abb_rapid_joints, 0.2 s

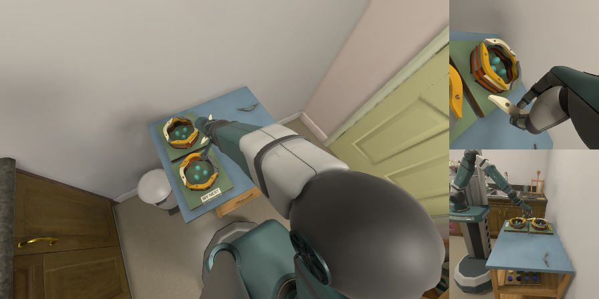R joints -87 26 111 -1 -22, 86 589 153, 24 15 -96, -26 96 8, 4, tips 15 32 125, 16 58 125, 6 44 70. Torso joints 608. Base. Head 62 63. Camera -30 229 740, 21 40 -89, 88 -47 0
MoveAbsJ [-87.3,26.0,110.7,-1.0,-22.3], vmax, fine, tool0;
g_MoveTo 4.1;
Set_thumb [15.4,32.0,124.5];
Set_index [16.3,58.2,125.3];
Set_middle [6.4,44.0,69.7];
Set_torso [608.4];
Set_base [0.0,0.0,0.0];
Set_head [62.1,63.0];

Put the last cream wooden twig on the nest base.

MoveAbsJ [-88.8,22.2,118.0,-4.9,-29.9], vmax, fine, tool0;
g_MoveTo 0.0;
Set_thumb [15.4,34.8,123.7];
Set_index [16.8,54.8,124.2];
Set_middle [6.3,43.9,70.0];
Set_base [0.2,0.0,0.0];
